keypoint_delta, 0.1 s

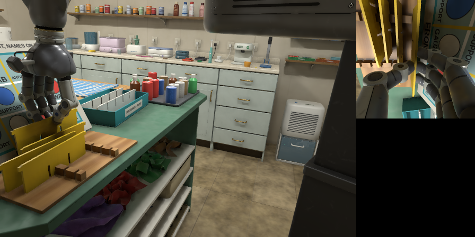R -299 210 586, -8 100 3, -93 -9 35, 0, tips 0 -13 174, 30 8 177, 0 8 177, -30 8 178. Base. Camera 1109, 2 33 95, 100 -5 0

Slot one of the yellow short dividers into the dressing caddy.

R504477531500499499499499496t500523487i500487494m500487494r500486493
